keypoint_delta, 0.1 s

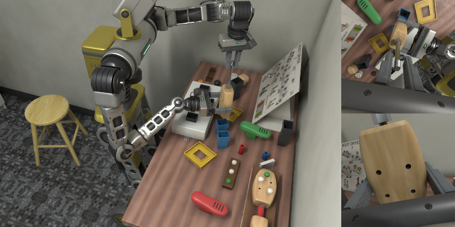R 231 831 912, 100 0 7, 7 -1 -100, 83. L 224 641 912, 0 100 0, -98 0 -18, 20. Base. Camera 1037, 0 70 71, 100 1 0

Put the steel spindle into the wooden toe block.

R500499500500499491499499511 L500500500504500489496500512 B500500500
